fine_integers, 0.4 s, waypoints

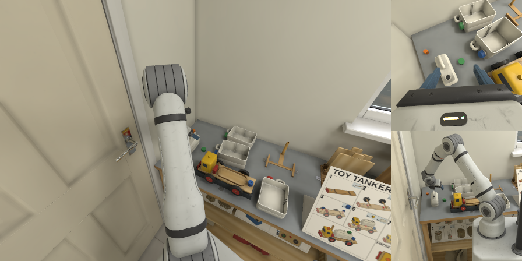R 450 -463 926, -13 -63 -77, -98 19 1, 81. Base. Head -51 39. Camera -22 83 1534, 49 -60 -63, -78 -63 0
44974,-46293,92611,16224,-19586,5766,8126,0,0,0,-8881,6801

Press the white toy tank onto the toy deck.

48663,-47348,89795,19710,-16942,7102,8126,8,-1,0,-8881,6801
